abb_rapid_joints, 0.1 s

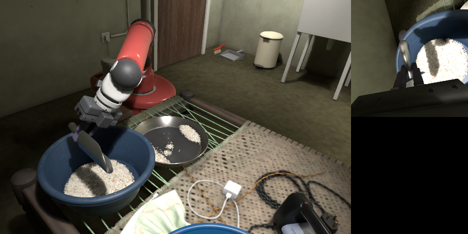R joints 36 51 -18 49 -23 73 -33, 470 -567 180, -32 -51 -80, 4 83 -55, 16. Torso joints 186. Camera 1034 -825 625, -55 64 -54, 74 67 5
MoveAbsJ [35.7,51.2,-18.5,48.6,-22.6,73.1,-33.3], vmax, fine, tool0;
g_MoveTo 15.6;
Set_torso [185.7];

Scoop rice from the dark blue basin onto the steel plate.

MoveAbsJ [34.5,52.1,-19.9,49.9,-23.0,72.4,-28.5], vmax, fine, tool0;
g_MoveTo 0.1;
